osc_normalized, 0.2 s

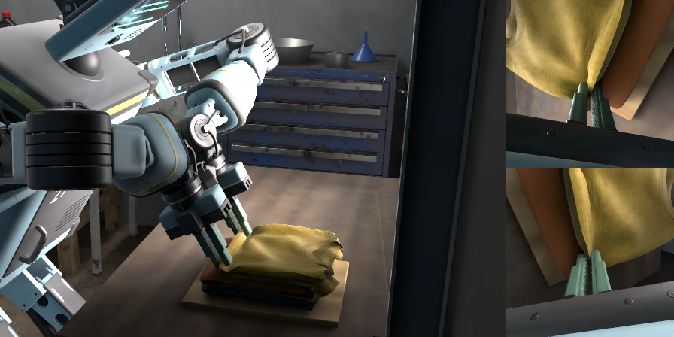R 443 -110 77, 47 6 -88, 88 3 47, 7. L 444 16 76, 48 0 -88, -88 -8 -47, 8. Base. Camera 738 -1032 575, -24 92 -32, 97 26 1

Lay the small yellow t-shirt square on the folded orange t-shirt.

[-0.006, -0.003, 0.019, 0.000, 0.000, 0.000, 0.89, -0.005, -0.004, 0.021, 0.000, 0.000, 0.000, 0.88, 0.000, 0.000, 0.000]
